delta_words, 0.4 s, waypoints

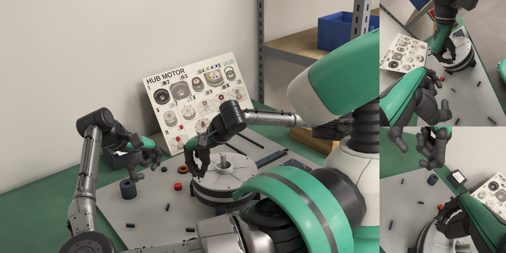R -31 603 875, -3 100 2, -78 -3 63, 1, tips 15 38 124, 24 54 125, 6 53 125, -10 41 63, -21 40 57. L -159 551 802, 1 100 0, -62 0 -79, 16, tips 17 -25 106, 17 -69 108, 6 -44 74, -10 -40 66, -21 -39 60. Base. Camera 742, -4 46 88, 100 9 0

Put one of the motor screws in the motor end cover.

R down 4 ccw 1 close 1t500503500i500499499m500499500r500500500l500499500 L right 0 tipnear 1 open 1t500500500i500500500m500500500r500501499l500500500 B500500500
